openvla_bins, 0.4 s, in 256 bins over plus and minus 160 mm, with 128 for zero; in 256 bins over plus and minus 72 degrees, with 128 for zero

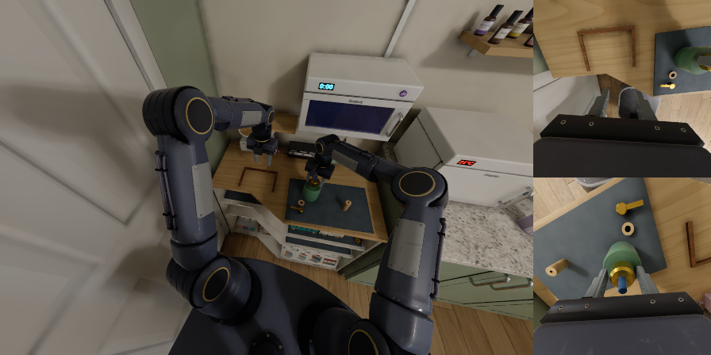R 223 19 824, 0 62 79, -87 -38 30, 51. L -18 -69 757, 0 62 78, 93 29 -23, 46. Base. Camera 787, 0 -62 -79

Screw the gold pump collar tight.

128 128 128 128 127 127 26 128 128 128 128 128 128 107 128 128 128
